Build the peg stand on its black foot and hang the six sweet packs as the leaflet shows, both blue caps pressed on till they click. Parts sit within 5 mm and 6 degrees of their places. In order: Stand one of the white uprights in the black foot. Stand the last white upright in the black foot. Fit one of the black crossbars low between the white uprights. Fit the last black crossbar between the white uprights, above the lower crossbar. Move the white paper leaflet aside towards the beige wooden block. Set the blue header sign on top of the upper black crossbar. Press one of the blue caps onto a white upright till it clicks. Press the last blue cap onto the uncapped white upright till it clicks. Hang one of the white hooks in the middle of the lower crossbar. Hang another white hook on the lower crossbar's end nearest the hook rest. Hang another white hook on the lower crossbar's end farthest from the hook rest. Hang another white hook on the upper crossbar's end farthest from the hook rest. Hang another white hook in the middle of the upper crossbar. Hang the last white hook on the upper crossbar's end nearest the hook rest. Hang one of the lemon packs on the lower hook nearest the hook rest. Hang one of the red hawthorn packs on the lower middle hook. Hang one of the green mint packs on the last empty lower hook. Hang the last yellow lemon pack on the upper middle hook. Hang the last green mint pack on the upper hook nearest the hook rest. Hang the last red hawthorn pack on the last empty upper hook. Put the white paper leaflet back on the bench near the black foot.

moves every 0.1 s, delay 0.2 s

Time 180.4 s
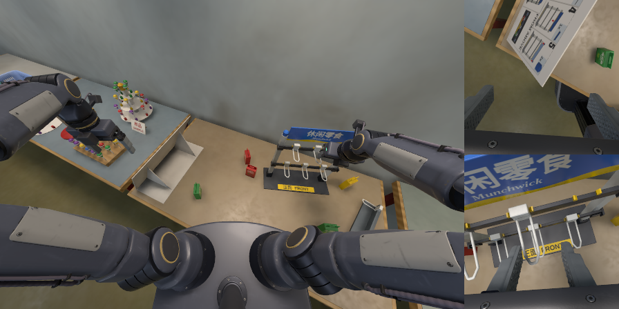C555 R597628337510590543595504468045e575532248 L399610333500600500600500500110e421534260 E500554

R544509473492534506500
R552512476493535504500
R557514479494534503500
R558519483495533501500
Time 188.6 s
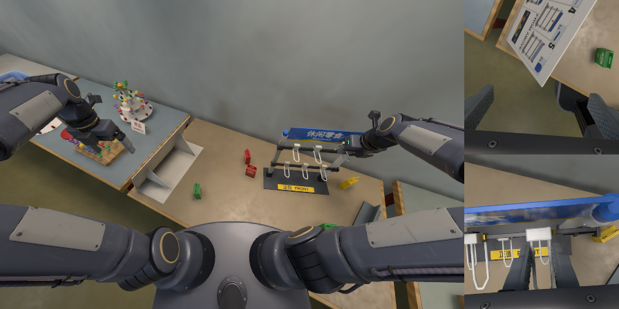C555 R615627345504592538599500490023e588537258 L399610333500600500600500500110e421534259 E500554

R500509501
R500510500
R500509499e509505502
R500509498500500500500e508505501
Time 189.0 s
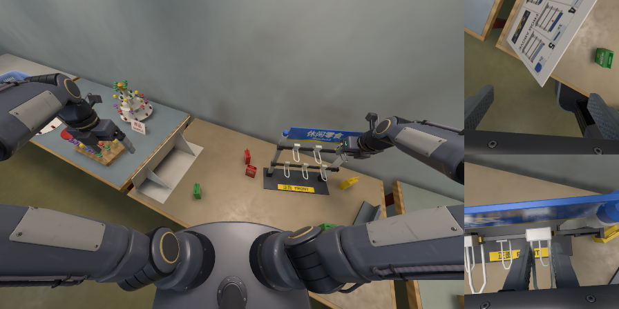C555 R615631346504593538599500489023e590538259 L399610333500600500600500500110e421534259 E500554

R500509498
R499508499
R499507499
hold
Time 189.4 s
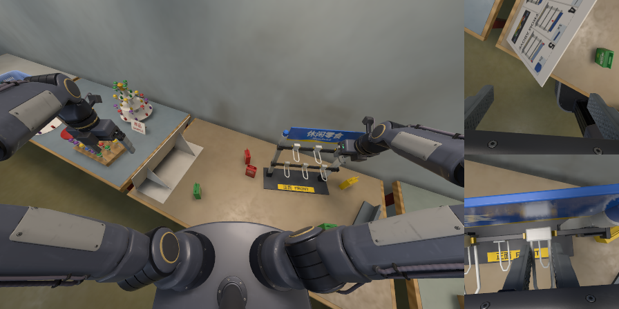C555 R615635345504593537599500489023e592539260 L399610333500600500600500500110e421534259 E500554

R500501498
hold
hold
hold
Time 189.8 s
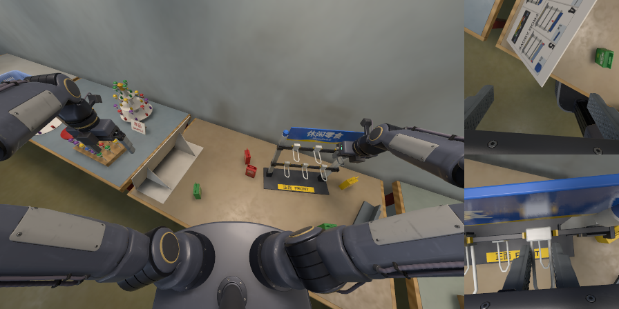C555 R615636345504593538599500489023e593540260 L399610333500600500600500500110e421534259 E500554

hold
R500499499500500500519
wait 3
R500500499
hold
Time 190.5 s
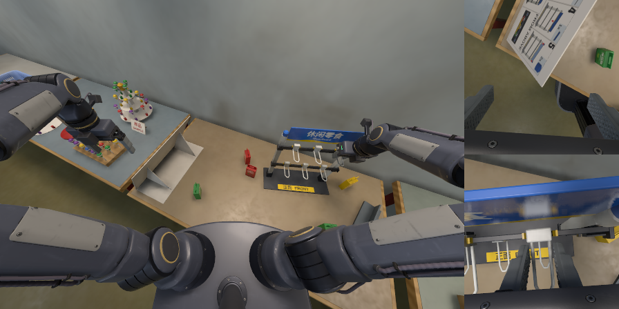C555 R615636345504593537599500489035e593540260 L399610333500600500600500500110e421534259 E500554

R500497498
R499490496
R500482492
R501473487501498501500
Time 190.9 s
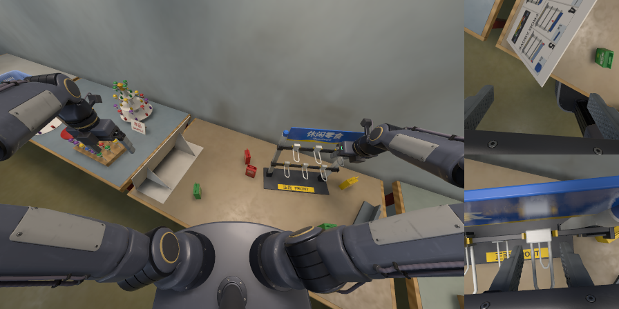C555 R615636345504593537599500489042e593540260 L399610333500600500600500500110e421534259 E500554

R506475483503494502540
R517487483507487503540
R527499483510482504540
R537506486512481504540
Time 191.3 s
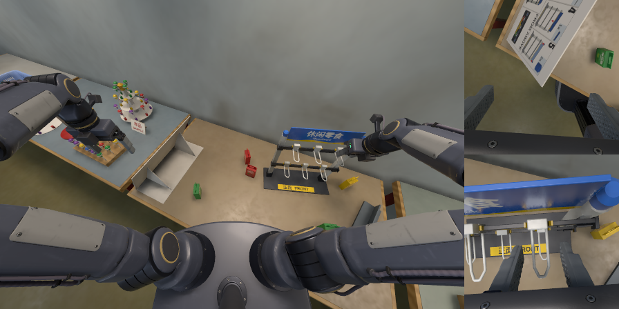C555 R616627341502592539600501493042e586536256 L399610333500600500600500500110e421534259 E500554

R546508488513481503538
R550516490513482502500
R548525492511485501500
R542537493509488501500
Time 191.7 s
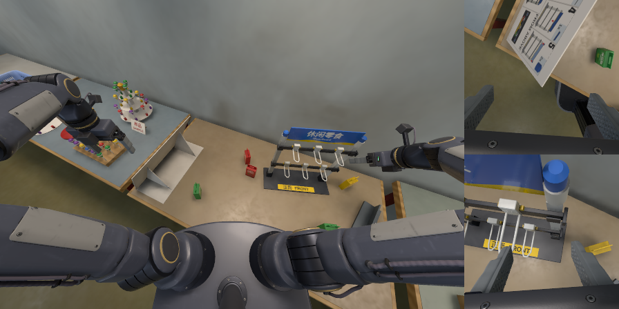C555 R631629335486585551598505519075e593539256 L399610333500600500600500500110e421534260 E500554

R536548494507491500500
R531555495506493500500
R529558496506494500500
R528558496506495500500e537559497
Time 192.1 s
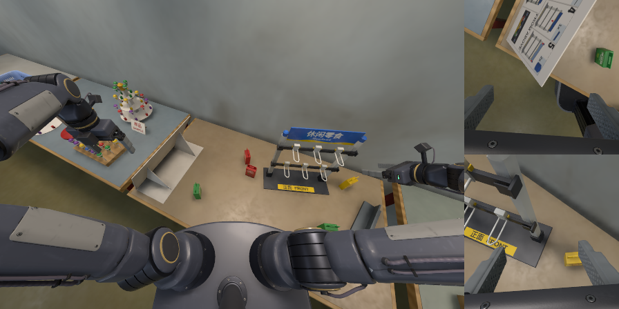C555 R647640333475577558593504536084e614556255 L399610333500600500600500500110e421534260 E500554

R527555496505495500500e531560499
R522547496504496500500
R515534498503497500500
R508518499
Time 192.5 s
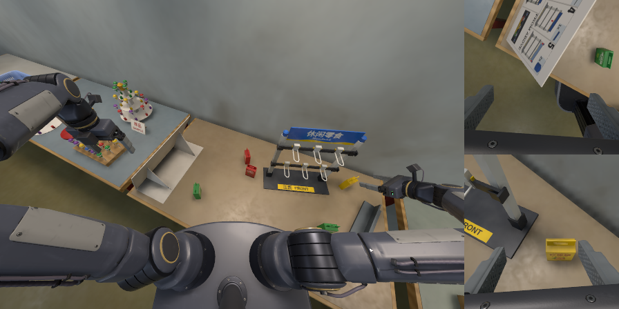C555 R659664331469572562590501544084e629579254 L399610333500600500600500500110e421534259 E500554

R503505499
R500500499500500499500
hold
hold
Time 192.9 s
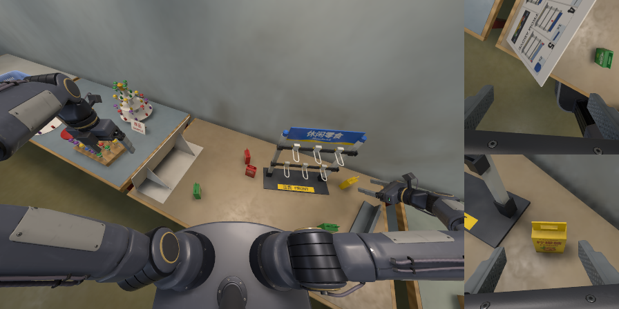C555 R665677330466570563588500548084e633591255 L399610333500600500600500500110e421534259 E500554

R499498499
hold
R499497499
hold
hold
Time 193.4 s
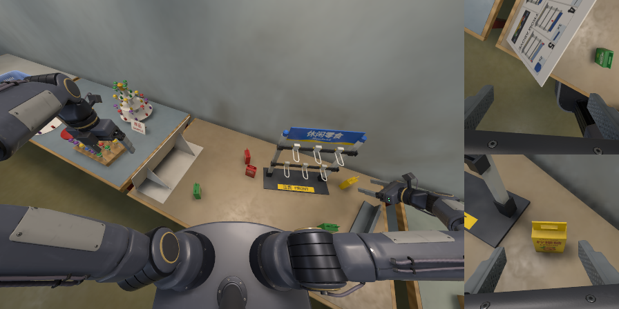C555 R665677330466570563588500548084e633590255 L399610333500600500600500500110e421534260 E500554

hold
R500502501500504500500
R500506504500507500500
R500511509499509500500
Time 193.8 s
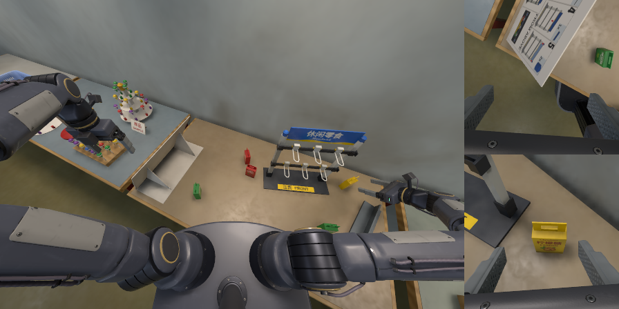C555 R665676330466570563588500548084e633590255 L399610333500600500600500500110e421534260 E500554

R498516513499508500497
R495519517500506500500
R493520518
R491520519500500499497
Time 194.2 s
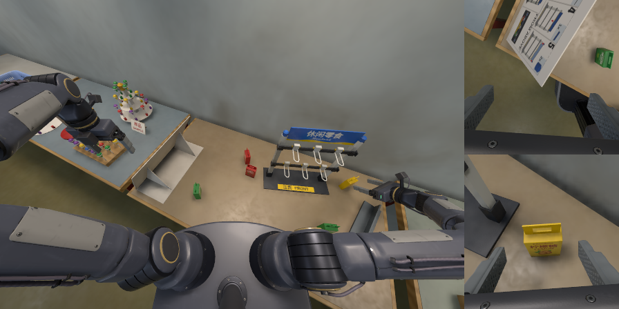C555 R665681334473571565593500538084e633591256 L399610333500600500600500500110e421534260 E500554

R493518516
R495513512500500500497
R496508507
R498503503500500500497
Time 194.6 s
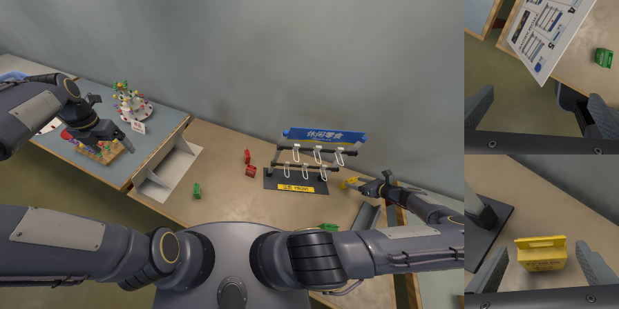C555 R662689342475571566593500536079e635597261 L399610333500600500600500500110e421534259 E500554

R499500500
R499499499500500500497
hold
R499498499500500500497
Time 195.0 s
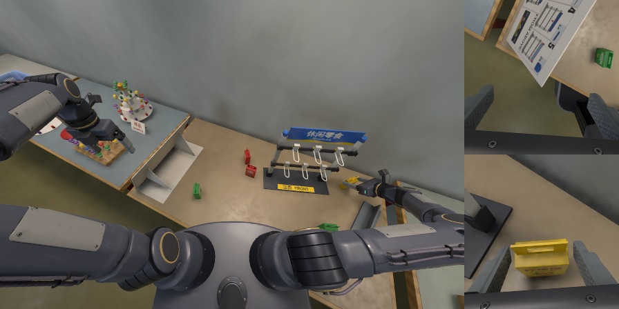C555 R661692344474571566593500536073e635599262 L399610333500600500600500500110e421534259 E500554

hold
R500499499500500500497
hold
R499499499500500499497
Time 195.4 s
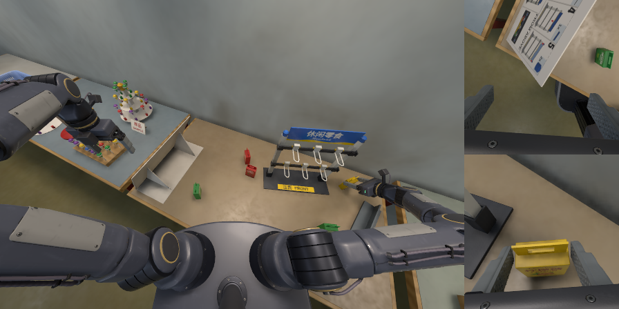C555 R661692344474571566593500536064e635599262 L399610333500600500600500500110e421534259 E500554

hold
R499499499501500500497
R500499499
R500499499500500500497
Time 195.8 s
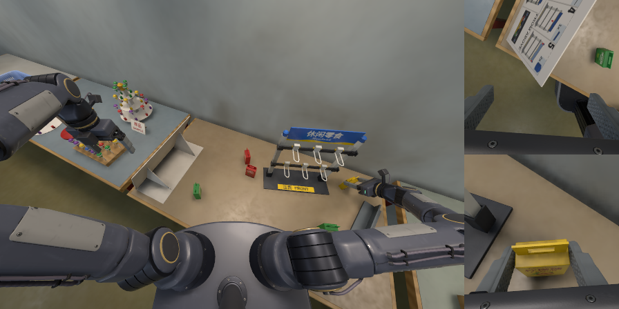C555 R661692344475571566593500536058e635599262 L399610333500600500600500500110e421534259 E500554

hold
R499499499500500500497
R499499499
hold
hold
